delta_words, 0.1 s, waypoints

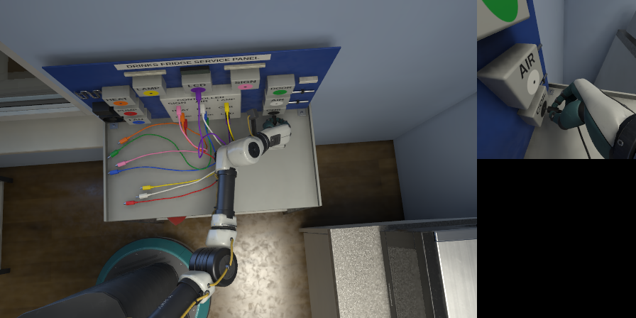R 115 1178 333, -3 79 61, 100 4 -1, 1, tips 15 35 124, 17 57 126, 7 45 63, -10 43 56, -22 42 51. Base. Camera 1270, 0 98 18, 100 0 0

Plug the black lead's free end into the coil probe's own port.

R left 4 down 1 away 9 cw 3 close 1t506529487i505471485m500500501r500500501l500500500 B500500501
